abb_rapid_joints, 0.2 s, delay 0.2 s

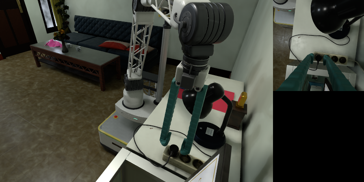R joints -42 21 77 0 82 -138, 665 545 99, 0 -1 -100, -1 100 -1, 48. Torso joints 122. Camera 1080 610 581, -73 -41 -55, -50 86 2
MoveAbsJ [-42.2,21.2,76.9,-0.3,82.0,-138.1], vmax, fine, tool0;
g_MoveTo 47.9;
Set_torso [122.4];

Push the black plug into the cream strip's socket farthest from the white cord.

MoveAbsJ [-42.1,21.1,77.2,-0.2,81.7,-138.2], vmax, fine, tool0;
g_MoveTo 7.9;
